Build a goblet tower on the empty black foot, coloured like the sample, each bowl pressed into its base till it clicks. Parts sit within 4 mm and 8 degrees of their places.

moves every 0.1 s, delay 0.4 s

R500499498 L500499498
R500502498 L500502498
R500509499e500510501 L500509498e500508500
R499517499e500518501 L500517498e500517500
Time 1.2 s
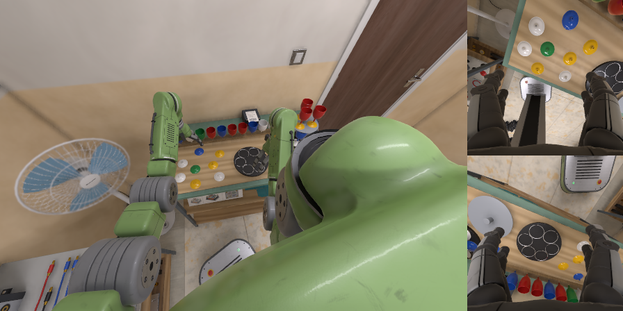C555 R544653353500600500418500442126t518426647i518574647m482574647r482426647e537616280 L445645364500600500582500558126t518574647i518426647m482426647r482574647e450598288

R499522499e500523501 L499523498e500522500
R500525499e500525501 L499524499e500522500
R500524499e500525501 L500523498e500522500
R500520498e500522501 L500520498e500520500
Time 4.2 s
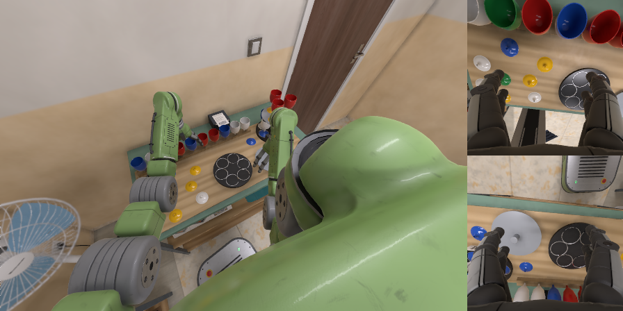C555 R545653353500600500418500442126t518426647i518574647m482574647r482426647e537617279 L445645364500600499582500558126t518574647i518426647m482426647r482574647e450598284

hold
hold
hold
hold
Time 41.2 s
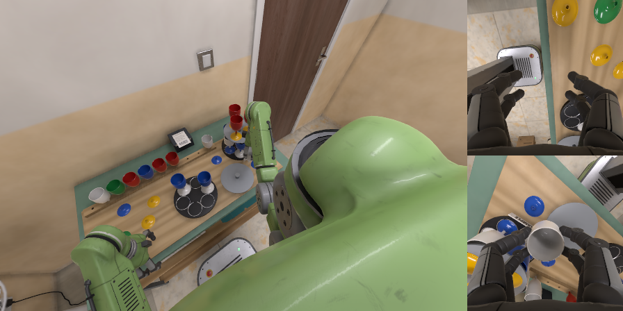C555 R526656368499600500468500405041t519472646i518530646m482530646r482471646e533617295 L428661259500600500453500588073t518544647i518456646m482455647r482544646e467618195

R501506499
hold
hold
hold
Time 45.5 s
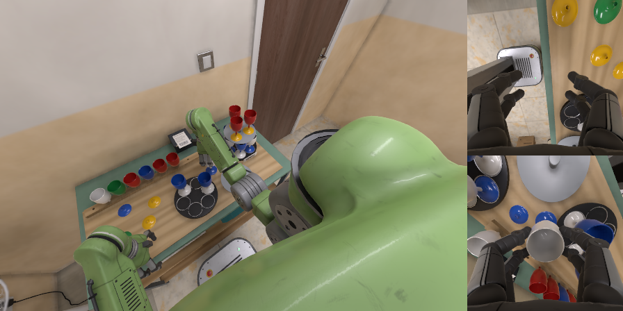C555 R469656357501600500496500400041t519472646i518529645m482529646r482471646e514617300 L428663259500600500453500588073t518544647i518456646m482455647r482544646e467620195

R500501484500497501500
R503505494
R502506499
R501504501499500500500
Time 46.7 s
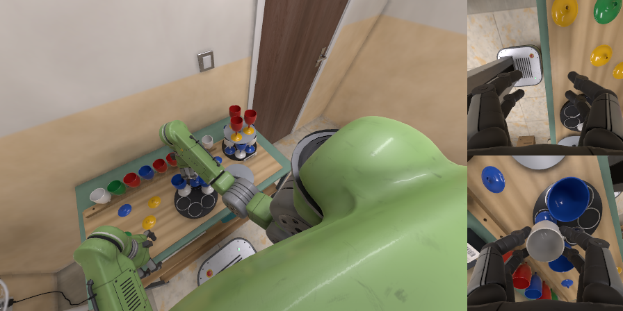C555 R452657341500600500510500400041t519472646i518529645m482529646r482471646e509618294 L428663259500600500453500588073t518544647i518456646m482455647r482544646e467620195

R501511498501500500500
R501510498
R501508500
R501506500
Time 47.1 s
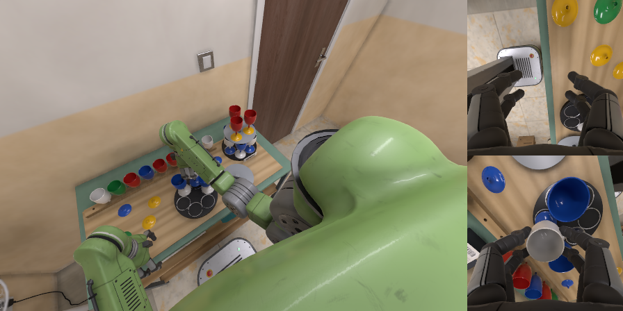C555 R452659342500600501510501401041t519472646i518529645m482529646r482471646e509619294 L428663259500600500453500588073t518544647i518456646m482455647r482544646e467620195

R501505500
R501506499
hold
R501503499
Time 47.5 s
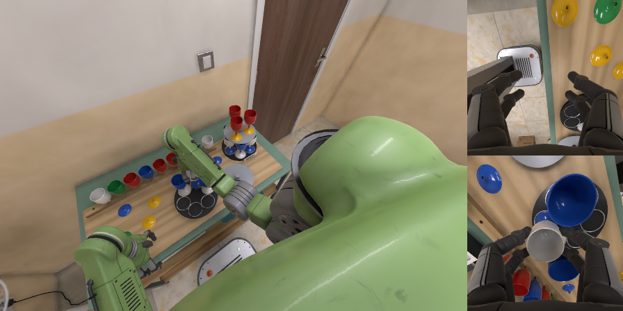C555 R452663342500600501510501401041t519472646i518529645m482529646r482471646e509622293 L428663259500600500453500588073t518544647i518456646m482455647r482544646e467620195

hold
hold
R501501499t500506499i500490498m500490498r500510498
Rt500499500i500499500m500499500r500501500
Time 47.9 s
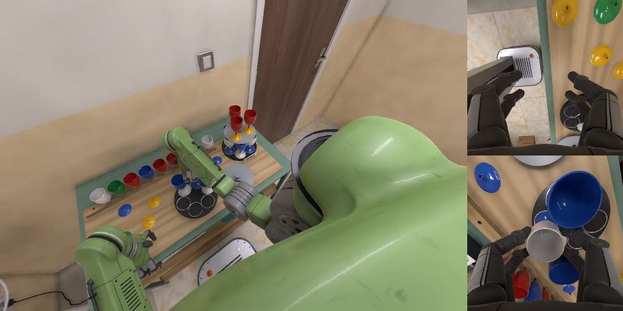C555 R452664342500600502510502401041t519472646i518529645m482529646r482471646e509622293 L428663259500600500453500588073t518544647i518456646m482455647r482544646e467620195

Ri500501500m500501500r500499500
R501501499t500499500i500501500m500501500r500499500
Rt500499500i500502500m500502500r500499500
R501499500t500498500i500502500m500502500r500498500
R501491500499500500500t499490500i500509500m500509500r500491500
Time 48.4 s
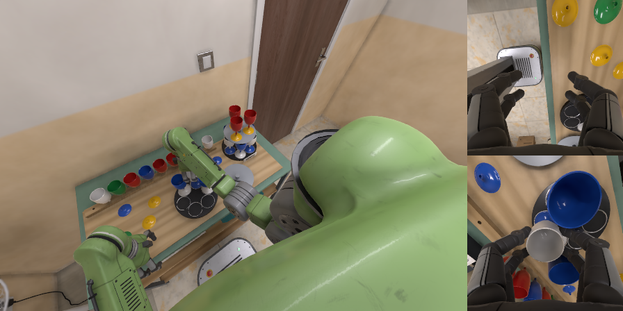C555 R452664341500600502510502400045t519470646i518531646m482531646r482469646e509622293 L428663259500600500453500588073t518544647i518456646m482455647r482544646e467620195

R501481502t499484500i500514500m500514500r500485500
R501472509499503500500t499487500i500511500m500511500r500488500
R502469519499508500500t500494500i500505500m500505500r500494500
R504480532500513500500t500500501i500501500
R506496543500516500500i500500501e493483525 Le500501500
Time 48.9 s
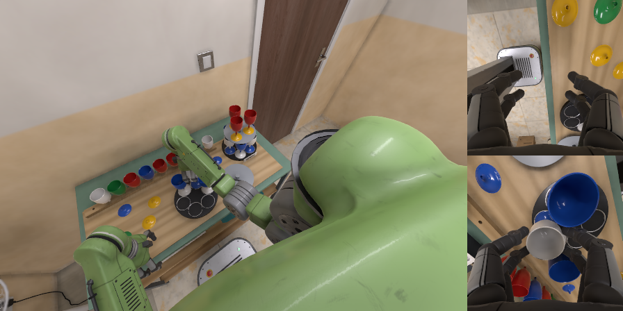C555 R452660342500600501510501400062t518461646i518539646m482539646r482462646e509620294 L428663259500600500453500588073t518544647i518456646m482455647r482544646e467620195

R508506548500518500500
R510509549501519500500
R512510548501519500500i500499500
R512510547501519501500
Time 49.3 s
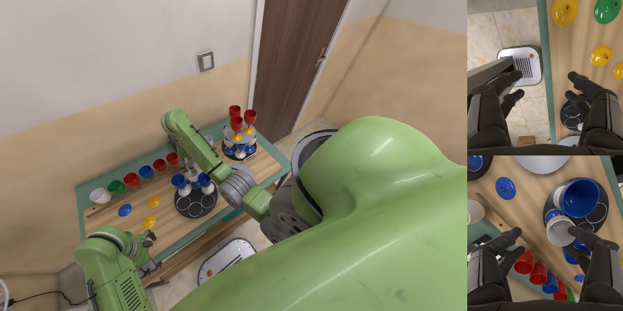C555 R454653355500600500492500400073t518456647i518545646m482544646r482456646e505612303 L428663259500600500453500588073t518544647i518456646m482455647r482544646e467621195

R512511547501519501500
R512511547501519500500
R511511545502517500500
R510510540502516501500
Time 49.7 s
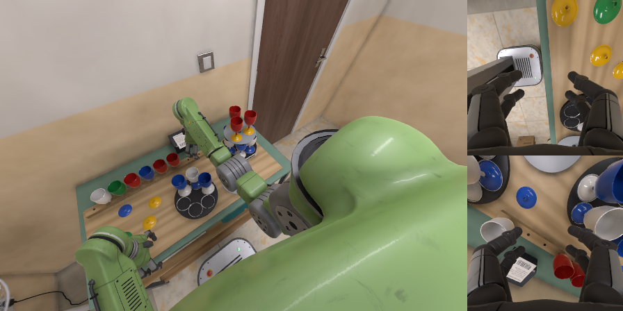C555 R457657374501600499468499405072t518456647i518544647m482544646r482456646e503611312 L428664258500600500453500588073t518544647i518456646m482455647r482544646e467621195

R507507527501511501500
R504505514501506500500
R501504504
R500503500
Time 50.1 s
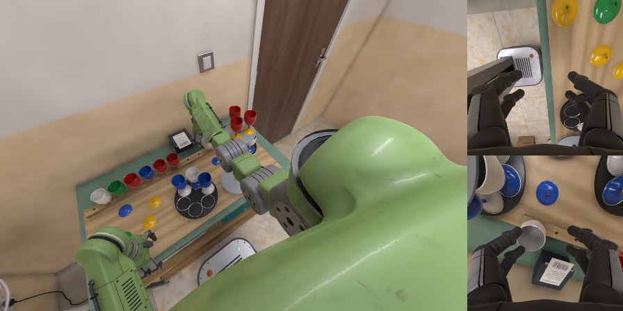C555 R462662394501600499444500417072t518456647i518544646m482544646r482456646e502606327 L428664258500600500453500588073t518544647i518456646m482455647r482544646e467621195

hold
hold
hold
R500506498t500502499i500497500m500497500r500503500e500510500
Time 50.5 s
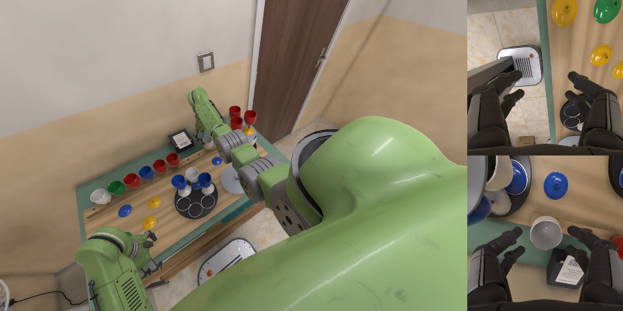C555 R463665400500600499437500422072t518456647i518544646m482544646r482456646e501601333 L428664258500600500453500588073t518544647i518456646m482455647r482544646e467621194

R500512498501500501500t500505499i500495500m500495500r500505500e501512499
R500514498t500505500i500495500m500495500r500505500
R500510499t500505500i500495500m500495500r500505500
R500509498t500505500i500495500m500495500r500505500
R501505498t500505500i500495500m500495500r500505500
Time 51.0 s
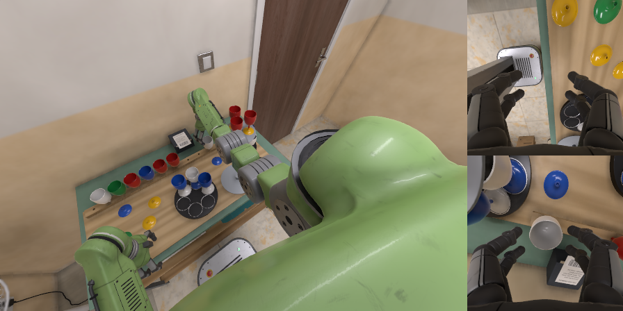C555 R463665400500600500437500422070t518457647i518543646m482543646r482457646e501603332 L428662258500600500453500588073t518544647i518456646m482455647r482544646e467620195

Rt500505500i500495500m500495500r500505500
Rt500505500i500495500m500495500r500505500
Rt500505500i500495500m500495500r500505500
R500499499t500505500i500495500m500495500r500505500
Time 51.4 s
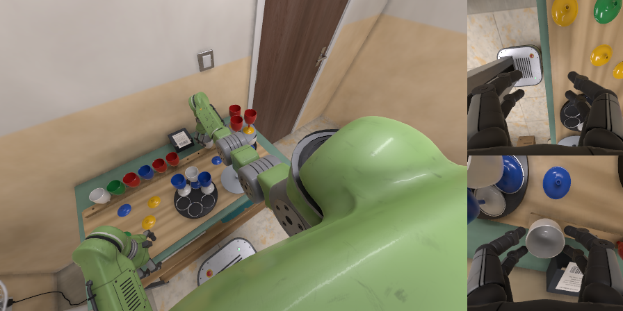C555 R463670400499600500437500422059t518463646i518538646m482538646r482462646e501604332 L428662258500600500453500588073t518544647i518456646m482455647r482544646e467620195

R500498499t500499500i500501500m500501500r500505500
R500490499t500505499i500492499m500492499r500507499
R501482499t500511497i500483496m500484496r500515496
R502477497500501500500t500516496i500476494m500476494r500522494
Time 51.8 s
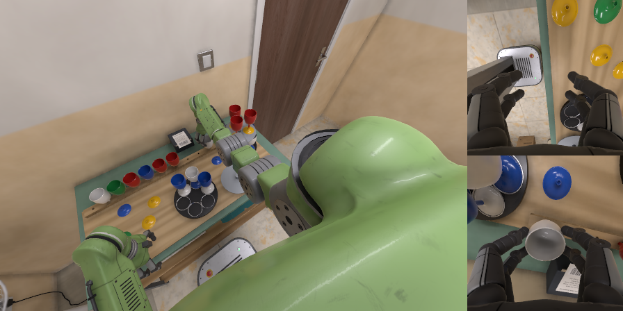C555 R463671400499600500437500422048t518468647i518533647m482533646r482468646e502604332 L428662258500600500453500588073t518544647i518456646m482455647r482544646e467620195

R505477492500503500500m500478494
R513486480500507500500i500480494r500521494
R521496468499511500500m500481495
R526500461499514499500
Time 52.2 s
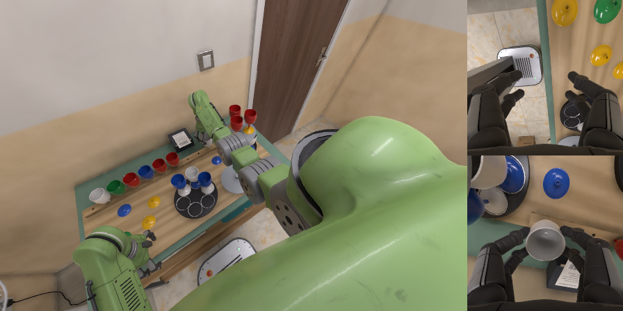C555 R463665399499600501437500422045t518470646i518531646m482531646r482470646e502604332 L428662258500600500453500588073t518544647i518456646m482455647r482544646e467620195

R526499461499515499500
R519501471499511500500
R511503484499506500500
R505504494
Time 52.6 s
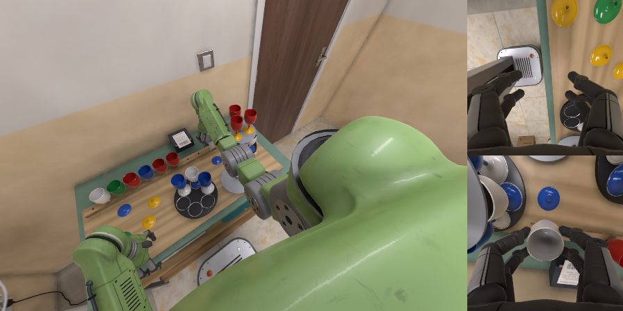C555 R470661390499600501428500431042t518471646i518529646m482529646r482471646e506610324 L428662258500600500453500588073t518544647i518456646m482455647r482544646e467620195

R501504499
hold
hold
hold
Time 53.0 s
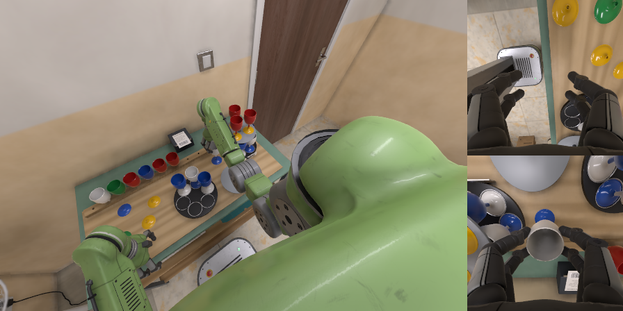C555 R476661380499600501419500442042t518471646i518529646m482529646r482471646e513618314 L428662259500600500453500588073t518544647i518456646m482455647r482544646e467620195

R501499498
hold
hold
R501502499
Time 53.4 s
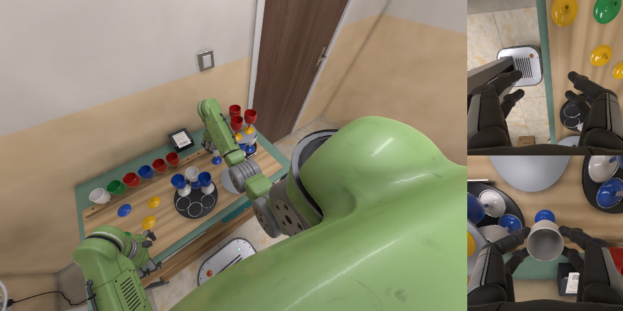C555 R476662380499600500419500442042t518471646i518529646m482529646r482471646e513618314 L428662258500600500453500588073t518544647i518456646m482455647r482544646e467620195

R501505499
R501505499
R500503499
R500504499
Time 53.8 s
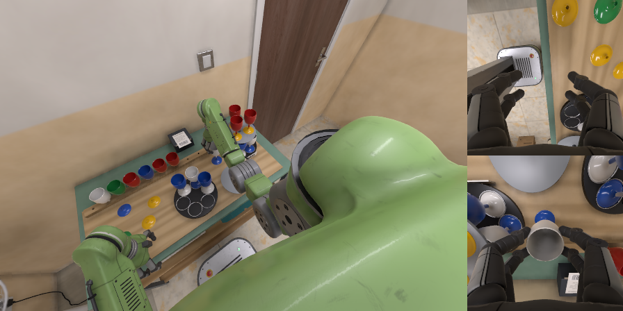C555 R476662380499600500419500442042t518471646i518529646m482529646r482471646e513618314 L428662259500600500453500588073t518544647i518456646m482455647r482544646e467620195

R500506499
hold
hold
R501507499
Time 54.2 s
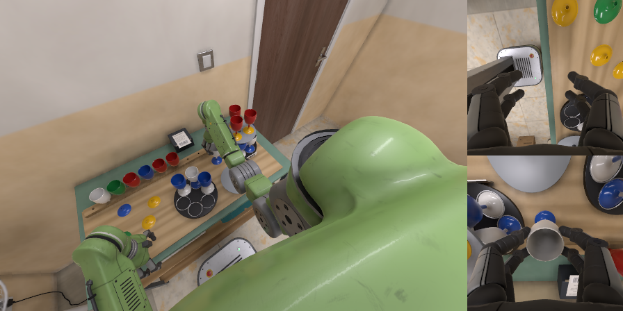C555 R477665380499600500419500442042t518471646i518529646m482529646r482471646e513620314 L428662259500600500453500588073t518544647i518456646m482455647r482544646e467620195

R501512499
R501515499
R501519499
R502519498499500499500
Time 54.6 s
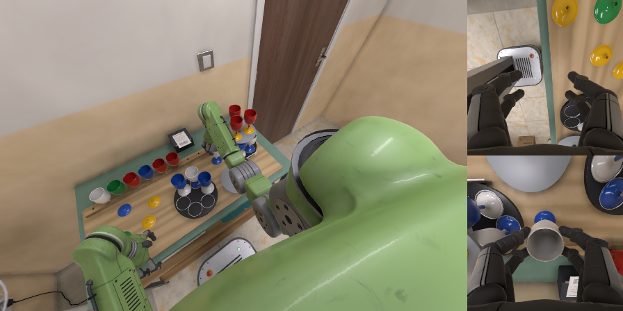C555 R476666380499600501419500442041t518471646i518529646m482529646r482471646e513620314 L428662259500600500453500588073t518544647i518456646m482455647r482544646e467620195

hold
hold
hold
R504514497t500515496i500477494m500477493r500521494
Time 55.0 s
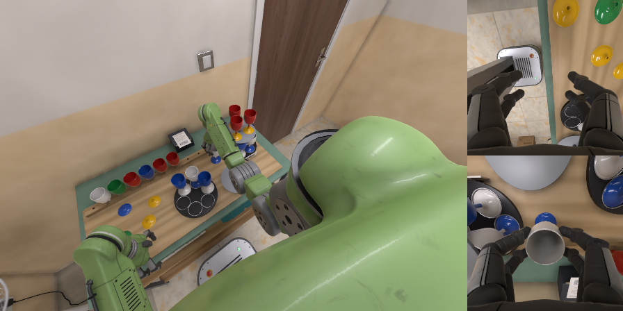C555 R476668382499600502419500442041t519472646i518529645m482529646r482472645e513621315 L428662259500600500453500588073t518544647i518456646m482455647r482544646e467620196

R504516497t500516495i500475493m500475492r500524493
R504516497t499517495i500475492m500474492
R504516497
hold
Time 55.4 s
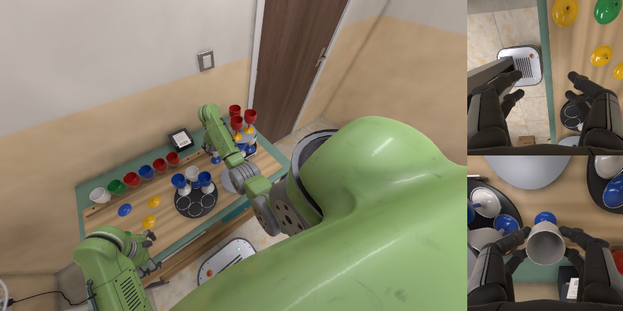C555 R476668381499600502419500442041t519472646i518529645m482529646r482472645e513621314 L428662259500600500453500588073t518544647i518456646m482455647r482544646e467620196

hold
R504518497
R504520497
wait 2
R504520497
hold
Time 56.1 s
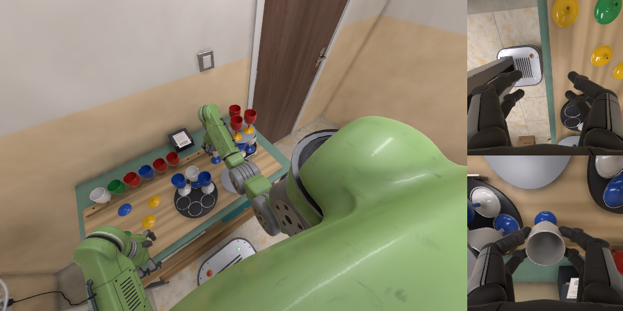C555 R476668382499600502419500442040t519473645i518528645m482529645r482472645e513621315 L428662259500600500453500588073t518544647i518456646m482455647r482544646e467620197

R504518497
R504511497
R504502496
R505493493498501499500
R506483488499502499500
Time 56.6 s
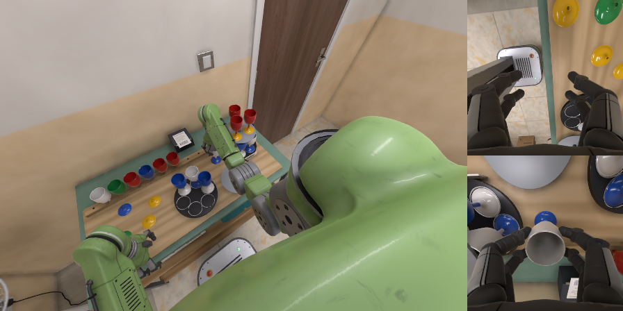C555 R475668382499600502419500442040t519473645i518528645m482529645r482472645e512621315 L428662259500600500453500588073t518544647i518456646m482455647r482544646e467620197

R508472475500503500500
R511470461500505500500
R513478452499507500500
R513488449499507500500
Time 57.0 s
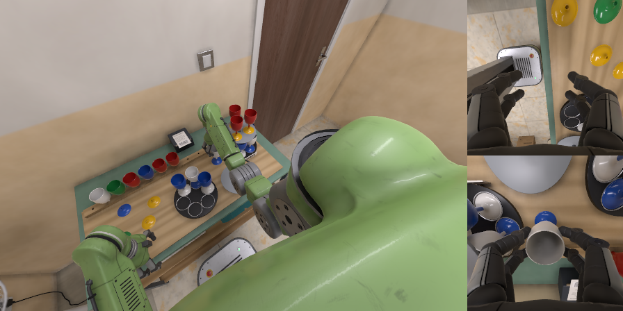C555 R477666378500600500418500442040t519472646i518528645m482529646r482472645e513621312 L428662258500600500453500588073t518544647i518456646m482455647r482544646e467620195

R512495449499507499500
R511497449499507499500
R510498448499508500500
R508499447499508500500
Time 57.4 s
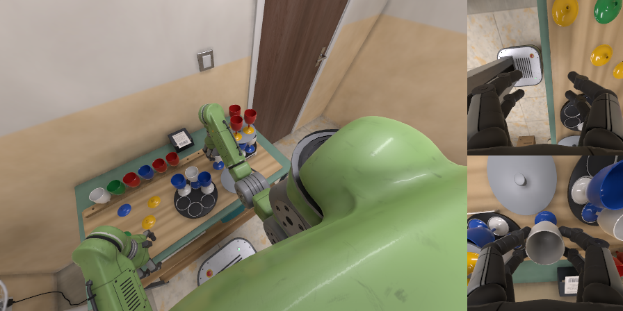C555 R482655360499600501413500450040t519472646i518528645m482529646r482472645e520621298 L428662259500600500453500588073t518544647i518456646m482455647r482544646e467620196

R504500446498507499500
R499501447498507499500
R487502451499507500500
R475503460499507500500
